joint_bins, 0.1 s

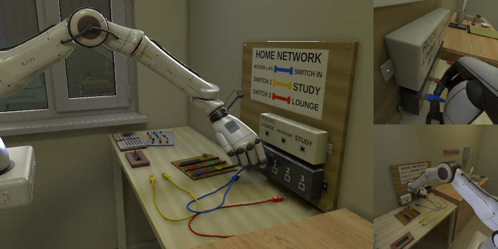R joints 0 53 73 -72 56 125, 844 -143 68, 44 -3 -90, -7 -100 0, 2, tips 24 50 154, 26 80 157, 9 64 88, -15 61 79, -32 60 71. Torso joints 529. Base. Camera 262 -917 462, 38 89 -26, 92 -40 0

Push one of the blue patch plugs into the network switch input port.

127 129 126 128 130 127 0 129 129 128 129 127 127 128 128 128 128 128 128 128 128 128 128 128 128 128
